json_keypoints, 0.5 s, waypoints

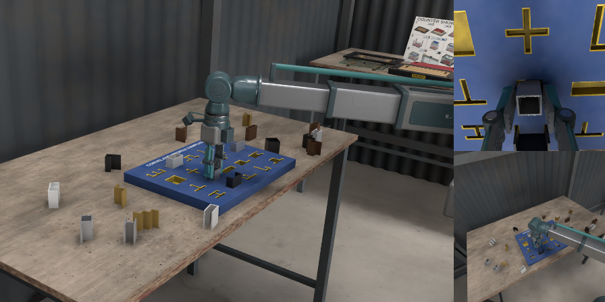R 705 393 900, 0 0 -100, -1 -100 0, 30. Base. Camera -9 1518 1465, 48 -80 -36, -84 -54 6
{"arm": {"points": [705.5, 392.9, 1019.9, 705.5, 418.4, 900.0, 704.8, 368.2, 899.8]}, "base": [0.0, 0.0, 0.000]}

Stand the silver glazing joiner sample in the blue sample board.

{"arm": {"points": [705.7, 393.1, 1046.6, 705.6, 420.3, 926.7, 704.8, 366.4, 926.6]}}
